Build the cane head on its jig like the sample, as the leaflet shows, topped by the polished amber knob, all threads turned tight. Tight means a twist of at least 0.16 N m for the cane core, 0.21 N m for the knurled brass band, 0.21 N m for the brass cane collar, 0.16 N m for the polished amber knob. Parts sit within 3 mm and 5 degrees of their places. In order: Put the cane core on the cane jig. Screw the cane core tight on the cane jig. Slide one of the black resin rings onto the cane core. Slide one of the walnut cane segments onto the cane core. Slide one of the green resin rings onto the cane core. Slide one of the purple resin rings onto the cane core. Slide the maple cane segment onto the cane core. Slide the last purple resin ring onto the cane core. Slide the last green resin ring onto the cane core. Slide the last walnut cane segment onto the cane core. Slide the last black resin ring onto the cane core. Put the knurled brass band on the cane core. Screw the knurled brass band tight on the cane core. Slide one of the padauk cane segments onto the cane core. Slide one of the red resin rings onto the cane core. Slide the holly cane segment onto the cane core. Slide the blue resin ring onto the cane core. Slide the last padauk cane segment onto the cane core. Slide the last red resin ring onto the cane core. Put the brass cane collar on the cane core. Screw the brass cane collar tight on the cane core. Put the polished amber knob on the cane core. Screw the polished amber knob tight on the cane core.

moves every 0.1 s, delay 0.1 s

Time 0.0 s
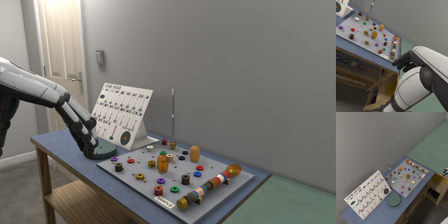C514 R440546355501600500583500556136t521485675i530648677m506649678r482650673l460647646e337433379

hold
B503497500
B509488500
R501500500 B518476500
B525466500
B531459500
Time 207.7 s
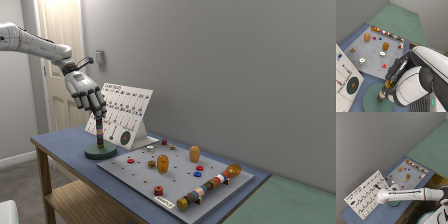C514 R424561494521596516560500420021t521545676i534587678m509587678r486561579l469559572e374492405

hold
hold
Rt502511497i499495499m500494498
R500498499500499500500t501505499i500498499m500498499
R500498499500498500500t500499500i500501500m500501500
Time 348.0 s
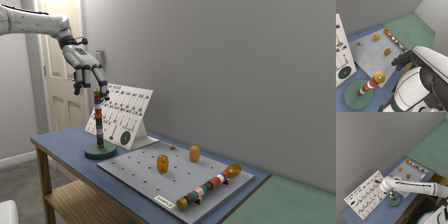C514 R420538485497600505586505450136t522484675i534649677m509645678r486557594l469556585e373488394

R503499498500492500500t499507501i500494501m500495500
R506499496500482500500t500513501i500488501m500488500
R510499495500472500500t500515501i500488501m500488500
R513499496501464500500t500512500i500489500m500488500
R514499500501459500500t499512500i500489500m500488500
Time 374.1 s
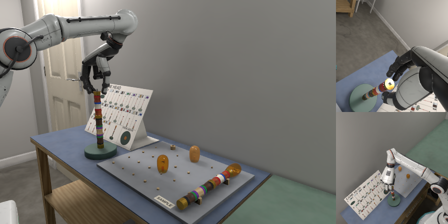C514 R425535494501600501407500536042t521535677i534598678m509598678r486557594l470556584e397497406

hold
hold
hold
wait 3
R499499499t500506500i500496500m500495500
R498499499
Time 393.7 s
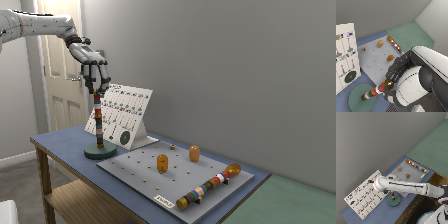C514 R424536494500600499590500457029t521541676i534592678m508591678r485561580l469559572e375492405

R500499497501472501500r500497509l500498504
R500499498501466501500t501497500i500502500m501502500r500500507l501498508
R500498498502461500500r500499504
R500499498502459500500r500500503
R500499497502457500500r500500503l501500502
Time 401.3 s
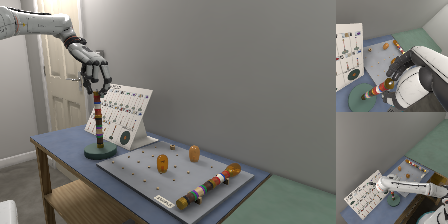C514 R424536494500600499596500473041t522536676i534599678m509598678r486559585l470556577e374490400

R500498497501462500500i500499500r500500505
R500498497502459501500i500499500r500500503l501500502
R500499498502457501500r500500503l501500502
R500499498502456500500l501500502
R501498498503459500500r500499502l501500502
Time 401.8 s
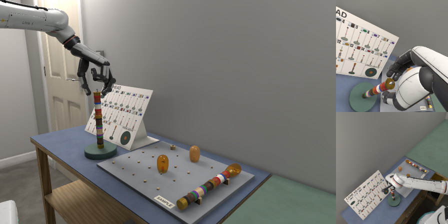C514 R423536494499600497588502547041t522536676i534598678m509598678r486558592l469556582e371485378

R501498497503464501500l500500502
R501498498503468501500t499499501r500499501l500500502
R501498498502471500500
R502498498502473500500
R502499499502473501500
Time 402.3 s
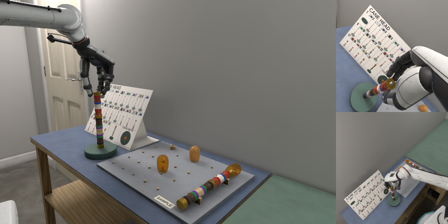C514 R424536494501600498541501591042t521535677i534598678m509598678r486557594l469556584e369485370

R502499499501472501500
R501499499501471501500
R501499499501470502500
R502499499500470502500
R502499499500468501500
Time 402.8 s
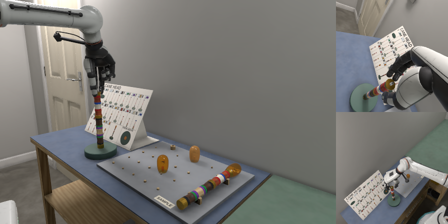C514 R424536494501600499487501599042t521535677i534598678m509598678r486557594l469556584e374485377

R501499499500465501500
R501499499500464502500
R501500499499463502500
R501500499499464502500
R501499500499465502500
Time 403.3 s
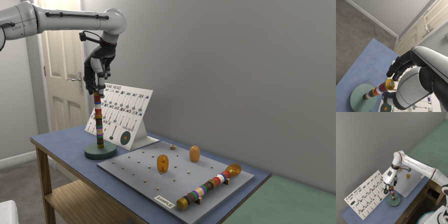C514 R425536494501600501428500569042t521535677i534598678m509598678r486557594l469556584e387489392

R500499500499472502500
R499500499498481501500
R499500498498489501500
hold
R500499499
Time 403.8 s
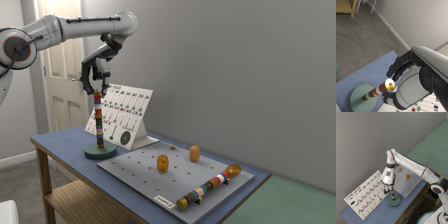C514 R425536494500600501407500536042t521535677i534598678m509598678r486557594l469556584e397497406

R500499499499500500500
hold
Rt500504500i500497500m500497500
Rt500507500i500494500m500494500
R500498498500501500500i500494500
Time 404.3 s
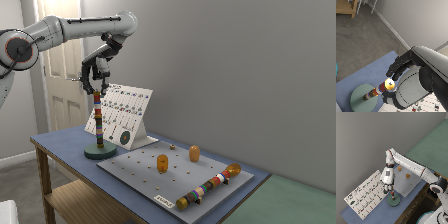C514 R425536494500600500407500536039t521537677i534596678m509596678r486557594l469556584e397498407

Rt500506500i500494500m500494500
R499499498500501500500t500505500i500494500m500494500
R499499499500502500500t500505500i500494500m500498500
R500499499500503500500t501505499i500498499m500498499l501500500
R500500498501508500500t501510497i499497498m500497498r500500496l501500497
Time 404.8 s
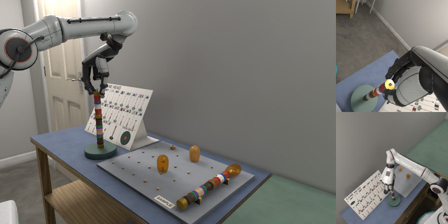C514 R424536494500600499408500539027t521542678i534589679m509590679r486557594l469556584e397497407

R500500498501515500500t501512496i499496498m500495497l501501496
R500499498500524499500t501512496i499494498m500494497r500500496
R499499498500532499500t502512497r500500496l501501496
R499498498501537499500r500500496
R499498498502538498500t503512497r500501496l501501497
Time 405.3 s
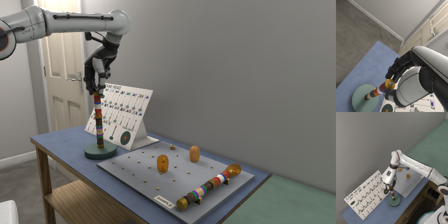C514 R425536494499600498432501573024t520544676i534589678m509590677r486557588l470557579e390491397

R499499498502537498500r500501496l500501497
R499499498502536498500
R499499498502535498500r500501496l500501497
R499499498502532498500
R499499498501530498500r499501497l500501497
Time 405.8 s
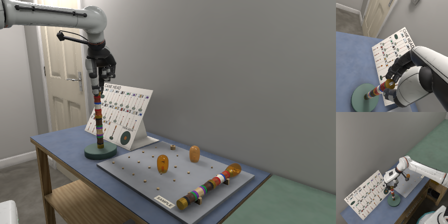C514 R424536494499600499494501600024t520544676i534589678m509590677r486558583l470558574e375485379

R499499498501529498500
R499499499501529498500t504511497r499502498
R500499499500529498500
R500499499500529498500
R499499499500529498500
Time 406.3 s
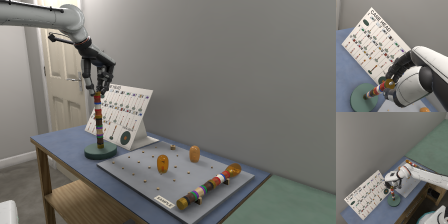C514 R424536494499600500548501588024t522544676i534589678m509590677r485560580l469559572e369485370

R499499499500532499500
R499499499499535499500
R500499499499539499500
R500499499499543499500
R500498500498545499500
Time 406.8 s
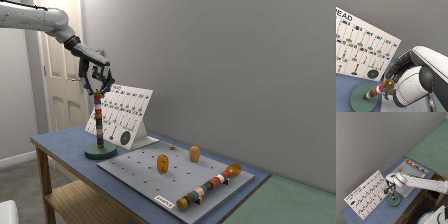C514 R424536494499600501592501538024t522544676i534590678m509590677r485560580l469559572e370485374

R500498500498543499500
R500499500498540499500
R500499500498538500500
R500499501498530500500t508512497i498493498m499497499r500501499
R500500500498522501500
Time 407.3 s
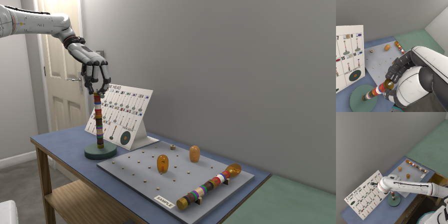C514 R424536494500600501593500464024t519544676i535589678m509589677r485560580l469559572e374489397

R500500499498513501500
hold
hold
hold
Rt507510498i498494499
Rt503504499i499498499m500498499
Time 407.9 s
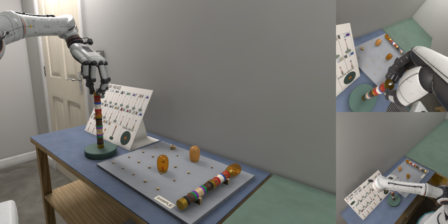C514 R424536494500600499587500450024t519544676i534589678m508590678r486561579l469559572e376493407

R499500498500500500500t500499500i500501500m500501500
R499500498500499500500t500499500
R500500498501497500500t500498500i500501500m500502500
R500500499501494500500t500498500i500502500m500503500
R500499498500487500500t500495500i500505500m500505500r500500501l500500501
R500498498500481500500t502494500i499506500m500505500r500496504l500499502
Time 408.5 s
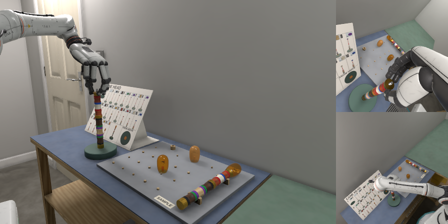C514 R424536494500600500589500455029t519542676i535592678m508592677r486561579l469559572e375492404

R500498498501473500500r500497509l501497508
R500499498501465500500r500498506l501498505
R500499497501462500500r500500504l501498508
R500499497502460500500t501499501r500500503l501499506
R500500498502457500500
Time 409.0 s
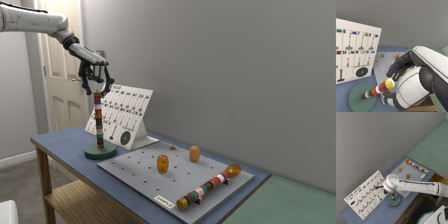C514 R424536494499600498600501509040t520536676i534598678m508597677r486558587l469556579e373486386

R500500498502456501500r500500503
R501500498503460501500r500500503
R501499497503465500500r500500503
R501499498503469500500r500500503
R501499499502471501500
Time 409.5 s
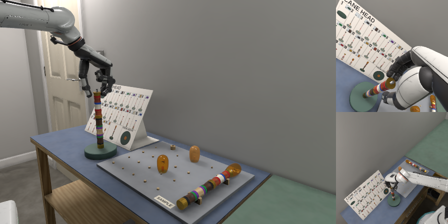C514 R424537494500600498565502576041t521535677i534598678m508597677r486557592l470556584e369485370

R501500498501473501500
R502500499502474501500
R502500499502473501500
R501500499501472501500
R501499499501471501500
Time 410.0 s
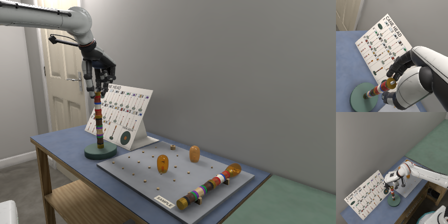C514 R424538494501600499516501599041t521535677i534598678m508597677r486557594l470556584e371485373

R501499499501469501500
R501499499500467501500
R501499500500467502500
R501500500499471502500
R501500499499478502500
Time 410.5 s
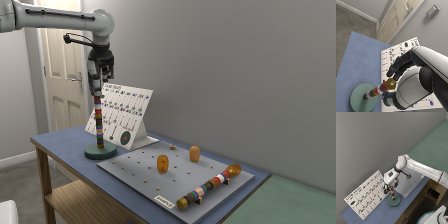C514 R424537494501600500458500591041t521535677i534598678m508597677r486557594l470556584e380486384

R500499499499488501500
hold
hold
R500500498500500501500
hold
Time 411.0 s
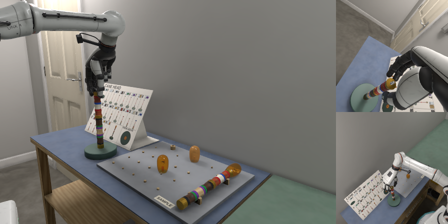C514 R425538494500600500440501580041t521535677i534598678m508597677r486557594l470556584e385488390

hold
R500498499t500504500i500497500m500498501
R500498500t500506500i500495500m500496501
R500498500500501500500t500506500i500495500m500496500
R500499499t500506500i500495500m500494500
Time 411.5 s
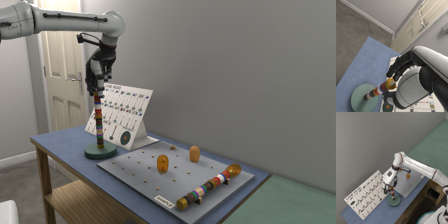C514 R425538494500600500440500580036t521538677i534595678m508595678r486557594l470556584e386489391

R500499498t500505500i500495500m500494500
Rt500505500i500495500
Rt500501500i500495500m501494500
R500499499500501500500i500495500m501494500
Ri500500499m500498499
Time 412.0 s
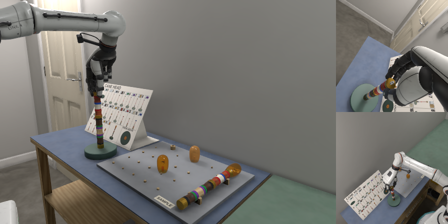C514 R425538494500600500441500580023t521544677i534588678m509588678r486557594l470556584e385489391

Rt501514496i499495498m499495497r500500498l500500499
Rt502526492i498490497m499491495r500500496l501500496
R500499498501501500500t503534488i497485495m499486494r500500496
R499498499501506500500i497485495r500500496l501501496
R499498499500512499500r500500496l501501496
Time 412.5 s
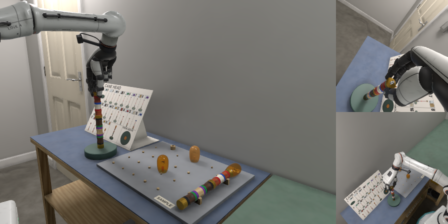C514 R425538494499600500442500581018t521547676i534587678m509585677r486557590l470556581e385488390

R499498499500514499500t505530489r500500496
R499498499500514499500m500487494r500501496l500501497
R500498499500514499500t508530489r500501496l500501497
R500498499500514499500
R500498499500514499500t510531489r499501496l500501497
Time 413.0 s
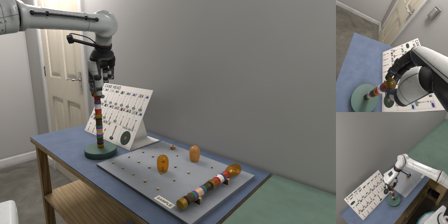C514 R425538494499600500463500593017t517547676i534586678m509585677r486558584l470557576e380486384

R499498499500514499500
R499498499500514499500
R500498499500515499500t512531489r500502498l500501499
R500498499500514499500
R500498498500514498500t515531489m499485493r500502499
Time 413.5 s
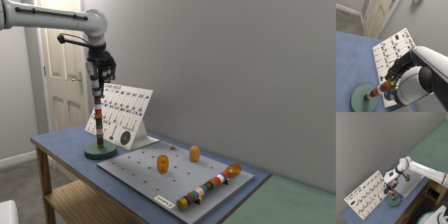C514 R425538494499600500489500599017t515547676i534585677m509586678r486559580l469559573e375485378

R500498498499515498500
R499498499499514499500
R500498499500508499500t517530489i497486495m499486494r499501499
hold
hold
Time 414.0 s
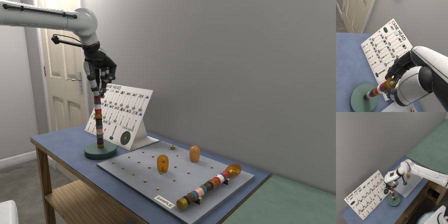C514 R425538494500600500511500599015t515548676i534586678m509584677r486560580l469559572e371485373

R497497499499501500500t517530489i496483494m499490496
hold
hold
Ri496481494m500495498
R498498500i496481493m501497498
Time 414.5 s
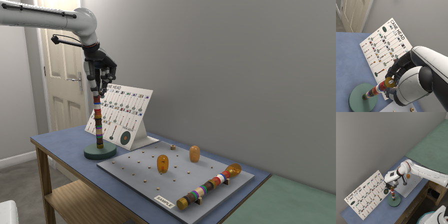C514 R425538494500600500512500599013t519548676i534587678m507578675r485561579l469559572e371485373

hold
hold
hold
Rt507517495i498489497m500499500
Rt501502500i500499500m499500500
Rt500499500i500501500m500501500
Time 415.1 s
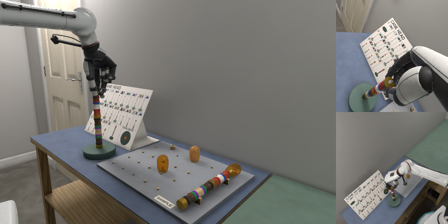C514 R425538493500600500512500599014t520547676i534588678m509578675r485561579l469559572e371485373

R498498501500499500500t500499500i500502500m500502500
Rt501500499i500503500m501503500
R499499500500498500500t502500499i500503500m500503500
R499499499500495500500t502495499i500507500m500512501r500499502l500499502
R499499499500492500500t503490500i500510500m500518502r500497509l501497507
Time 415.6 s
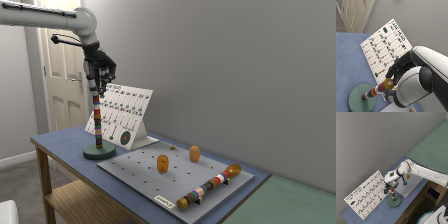C514 R425537494500600500510500600023t519542677i534591678m509582675r485561579l469559572e371485373

R499499500500488500500t503490500i500507500m500515502r500499507l501498505
R500500499499482501500t501495500r500499504l501498507
R499500499499475501500t499500500r500500503l501499506
R498499499500470501500t499502500
R499499498500467501500r500500503
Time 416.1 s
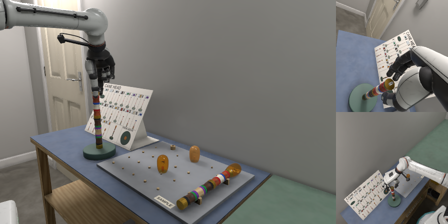C514 R424537494501600500475500597044t521533676i534599678m508598677r486558588l469556582e376485379

R499499498500467501500r500500503l501500502
R500499499499471502500r500500503
R500499499499478502500
R500500499499489501500r500499502
hold
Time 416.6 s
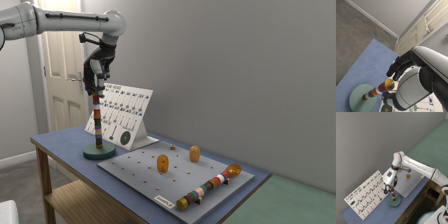C514 R424537494500600501431500572043t521534676i534599678m508598678r486558592l470556585e386489392

hold
hold
R500499497t500502500i500496499m500498500
R500500496t500504500i500494499m500496500
Rt500504500i500494500
R499499498t500504500m501496500
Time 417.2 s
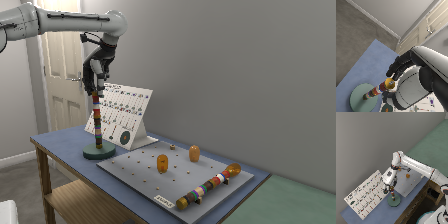C514 R424537493500600500431500572039t521536676i534596678m508597678r486557593l470556585e387489393

Rt500503500i500496500m501496500
R500499498500501500500t500503500i500495500m500496500
Rt500504500i500495500m500496500
Rt500504500i500495500m500496500
Rt500504500i500495500m500496500
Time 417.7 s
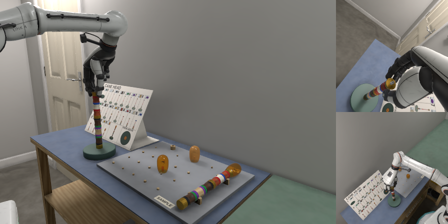C514 R424537493500600500431500573027t522541676i534589678m509590678r486557593l470556585e387489393

Rt500504500i500499500m500496500
R500499499500501500500t500504499i499497499m500498499l500500499
R500499499500502500500t501516495i498492497m499494497r500500497l500500497
R500499498500506500500t502525491i498486495m499489495r500500496l501500496
R500499498500511500500t502520494i498489497m499491497r500500496l501501496
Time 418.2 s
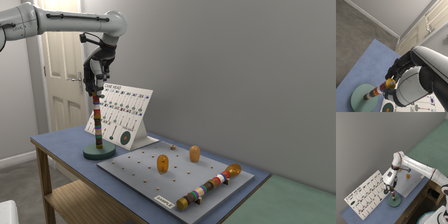C514 R424537493500600499432500574021t522545676i534586678m509587677r486557593l469556584e387489392

R500498499501514500500i498489497m500491497r500500496l501501496
R499498499501514499500r500501496l501501496
R500498499500514499500t505522493i498488496m500489496r500501496
R500498499500514499500t507525492i497487496m499488495r500501496l500501497
R500498499500509499500t508529490i497487495m499486494r500501496l500501497
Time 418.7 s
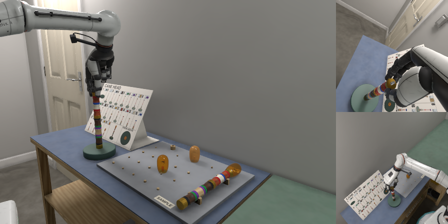C514 R423538493499600499452500588018t518546676i534584678m509587678r486558586l470557578e382487386

Rt510528490i497487495r500501496l500501497
Rt511528490l500501497
Rr499502498
R500498499500502499500
R500498499500506499500
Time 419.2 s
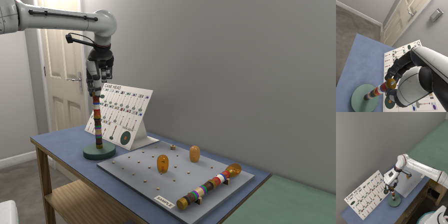C514 R423538493499600500458500591017t517547675i535583677m509587677r486559581l469559573e380486384

R500498499500509499500t512528490r500502499l500501499
R500498499500511499500
R501498499500512499500
Rt514528490i496487495m499486494
R501497499500503499500
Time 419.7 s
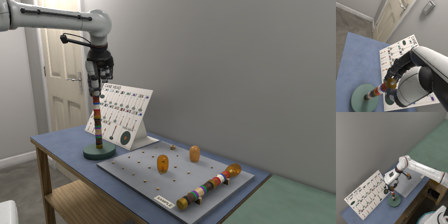C514 R423538493499600500473500596016t519547676i535582677m509587677r486561580l468560572e377486380

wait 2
Rt506521493i498491497m500489495
Rt502507498i499497499m500496498
Rt500499500i500501500m500501500
Rt500499500i500501500m500501500
Rt500499500i500502500m500501500
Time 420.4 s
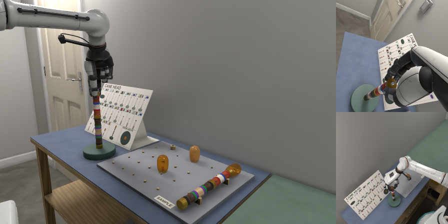C514 R423538493500600500475500597018t522546676i535583677m508588677r486561580l468560572e376485379

Rt500499500i499502500m500502500
Rt500495500i499507500m500506500r500499502l500499502
R501499499t500488500i500514500m500511500r500500505l501497506
Rt500482500i500519499m500515500r500499506l501498504
Ri499517500m501514500r500499504l501498507
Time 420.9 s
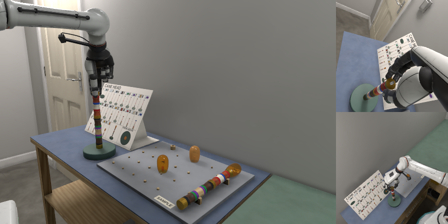C514 R423537493500600500475500597033t522539676i534592678m508595678r486561582l468558574e376485379

Ri499509500r500496506l500500504
Rr500498507l500500504
Rr500498506l501500502
Rl501500502
Rr500500502
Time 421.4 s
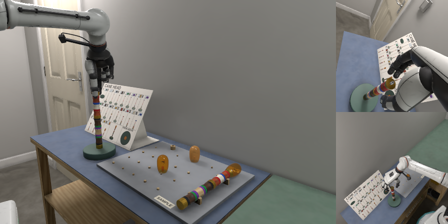C514 R423537493500600500475500597062t522525676i534608677m509608678r486557592l469557582e376485379

Rl500499502
Rr500500501
hold
R502500499l501499501
R514500500
R528501500
R540507492
